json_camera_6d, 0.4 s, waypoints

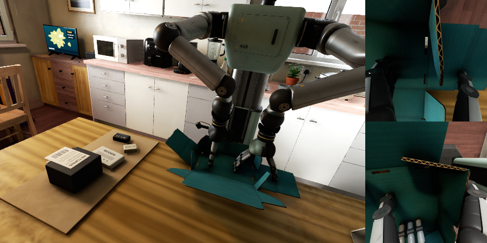R 140 131 835, -3 81 58, 33 -54 77, 126, tips 0 -77 144, 23 75 146, 0 75 146, -23 74 146. L 286 202 752, -13 92 36, 93 24 -28, 126, tips 0 77 145, 23 -77 145, 0 -75 146, -23 -72 147. Base. Camera 1313, 9 -90 -43
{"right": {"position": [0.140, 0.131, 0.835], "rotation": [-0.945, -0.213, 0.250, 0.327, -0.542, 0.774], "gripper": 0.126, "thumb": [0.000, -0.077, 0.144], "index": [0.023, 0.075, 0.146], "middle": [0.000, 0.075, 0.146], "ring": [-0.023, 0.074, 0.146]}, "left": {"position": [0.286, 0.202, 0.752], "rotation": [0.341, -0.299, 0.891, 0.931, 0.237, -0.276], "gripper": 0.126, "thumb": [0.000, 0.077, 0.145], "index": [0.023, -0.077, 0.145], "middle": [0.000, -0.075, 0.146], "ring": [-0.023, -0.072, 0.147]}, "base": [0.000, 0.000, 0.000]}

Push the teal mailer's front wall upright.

{"right": {"position": [0.140, 0.137, 0.839], "rotation": [-0.945, -0.211, 0.251, 0.328, -0.574, 0.750], "gripper": 0.126, "thumb": [0.000, -0.076, 0.145], "index": [0.023, 0.073, 0.147], "middle": [0.000, 0.072, 0.147], "ring": [-0.023, 0.074, 0.147]}, "left": {"position": [0.291, 0.181, 0.744], "rotation": [0.341, -0.306, 0.889, 0.932, 0.236, -0.276], "gripper": 0.124, "thumb": [0.000, 0.071, 0.147], "index": [0.023, -0.074, 0.146], "middle": [0.000, -0.072, 0.147], "ring": [-0.023, -0.072, 0.147]}, "base": [0.000, 0.000, 0.000]}
